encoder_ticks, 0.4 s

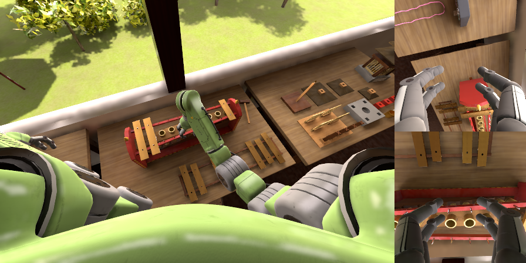R joints -33 0 40 75 120 149 40, 441 38 249, 0 1 -100, -38 93 1, 64, tips 18 -40 147, 18 40 146, -18 40 146, -18 -40 147. L joints 66 -7 87 38 106 163 -131, 260 600 386, 0 0 -100, 99 15 0, 64, tips 18 40 147, 18 -39 146, -18 -39 146, -18 40 146. Torso joints 821. Base. Head 0 63. Camera 96 3 928, 45 0 -89, 0 -100 0
1676,2043,2499,2896,3408,3743,2501,64,18,-40,147,18,40,146,-18,40,146,-18,-40,147,2799,1970,3039,2480,3258,3906,554,64,18,40,147,18,-39,146,-18,-39,146,-18,40,146,821,0,0,2048,2048,2764

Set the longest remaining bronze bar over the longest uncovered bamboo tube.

1818,1926,2531,2965,3419,3724,2373,64,18,-40,147,18,39,146,-18,40,146,-18,-40,147,2799,1970,3037,2481,3258,3906,555,64,18,41,147,18,-40,147,-18,-40,147,-18,40,147,821,0,0,2048,2048,2764
